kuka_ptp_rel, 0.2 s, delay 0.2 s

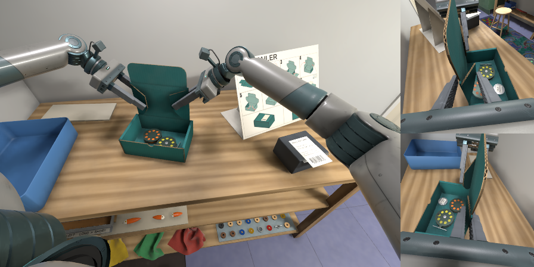R joints 81 -5 -75 67 106 -60 139, 588 334 148, -20 74 -65, 97 26 0, 10. L joints 109 81 -112 92 140 -69 106, 557 451 148, 20 -74 -65, -97 -26 0, 50. Torso joints 580. Base. Head 24 44. Camera 130 49 530, 65 28 -70, 40 -92 1

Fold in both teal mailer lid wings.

R: PTP_REL {A1 -0.03, A2 0.04, A3 0.03, A4 -0.03, A5 0.04, A6 -0.03, A7 -0.08}
R: GRIP(0.0)
L: PTP_REL {A1 2.03, A2 -2.35, A3 2.11, A4 -5.94, A5 -4.19, A6 -7.22, A7 0.83}
L: GRIP(49.7)
